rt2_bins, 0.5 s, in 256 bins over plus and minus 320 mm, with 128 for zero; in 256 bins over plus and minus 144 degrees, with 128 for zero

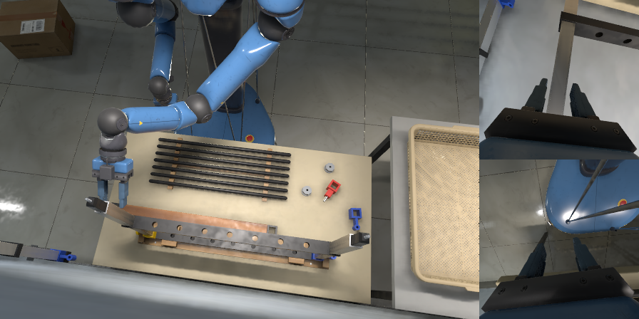R 141 -210 632, -7 0 -100, -8 100 1, 54. L 661 -173 1080, 82 1 -57, -1 100 0, 46. Base. Camera 819 217 2010, -33 -6 -94, -13 99 -2

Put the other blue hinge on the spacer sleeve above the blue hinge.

0 128 128 128 128 128 128 109 115 147 131 131 128 124 107 128 128 128
